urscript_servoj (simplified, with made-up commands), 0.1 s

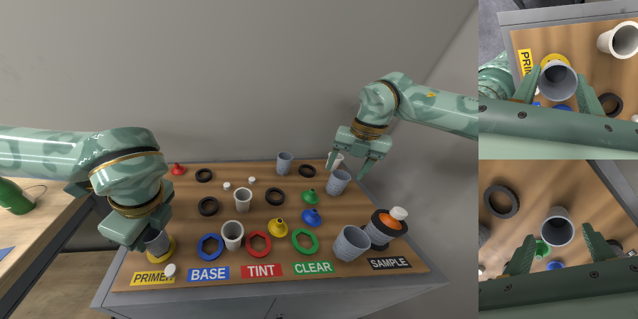R joints 115 58 -98 98 -120 115 -144, 510 -331 107, 0 0 -100, -57 -82 0, 68. L joints 115 38 -94 135 -126 124 -57, 359 171 94, 9 24 -97, 95 -33 1, 50. Torso joints 271. Base. Camera 180 -5 418, 79 -4 -62, -6 -100 0
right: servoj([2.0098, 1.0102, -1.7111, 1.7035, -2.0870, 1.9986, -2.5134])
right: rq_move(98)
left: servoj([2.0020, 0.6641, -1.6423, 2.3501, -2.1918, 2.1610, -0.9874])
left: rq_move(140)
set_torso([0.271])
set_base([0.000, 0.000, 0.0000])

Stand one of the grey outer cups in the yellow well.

right: servoj([1.9834, 1.0098, -1.7086, 1.7092, -2.0885, 1.9710, -2.4936])
left: servoj([1.9891, 0.6647, -1.6490, 2.3555, -2.2030, 2.1508, -0.9781])
left: rq_move(158)
